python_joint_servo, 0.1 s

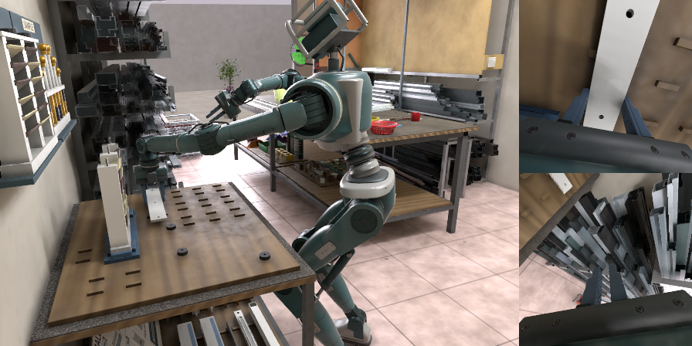R joints 100 36 -95 114 -136 69 -12, 558 -71 283, 80 17 -57, 56 11 82, 13. L joints 73 22 -77 38 -105 82 147, 624 269 35, 0 0 -100, -74 -67 0, 52. Torso joints 294. Base. Camera -245 1321 532, 37 -88 -30, -92 -38 -3
right.servo_j([1.747, 0.629, -1.661, 1.997, -2.365, 1.202, -0.203])
right.gripper.move(0.013)
left.servo_j([1.283, 0.387, -1.344, 0.664, -1.825, 1.434, 2.566])
left.gripper.move(0.052)
torso.move(0.294)
base.move(0.000, 0.000, 0.000)

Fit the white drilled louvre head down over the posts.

left.servo_j([1.315, 0.408, -1.339, 0.705, -1.819, 1.475, 2.585])
left.gripper.move(0.040)
